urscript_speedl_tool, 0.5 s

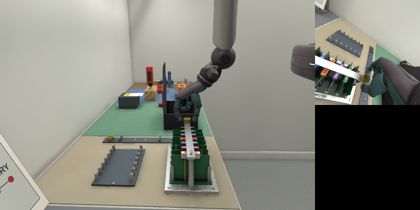R 95 263 748, 0 100 0, -97 0 26, 21, tips 15 22 124, 16 71 125, 7 43 66, -10 41 59, -22 41 53. Base. Camera 385, -1 27 96, 100 3 0

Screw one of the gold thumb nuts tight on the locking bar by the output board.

speedl(in_tool([0.000, 0.000, 0.000, 0.00, 0.00, 0.00]), a=5)
rq_move(210)
set_thumb([0.000, 0.014, 0.000])
set_index([-0.001, -0.010, 0.000])
set_middle([0.000, 0.002, 0.012])
set_ring([0.000, 0.000, 0.012])
set_little([0.002, -0.002, 0.009])
set_base([0.000, 0.000, 0.000])
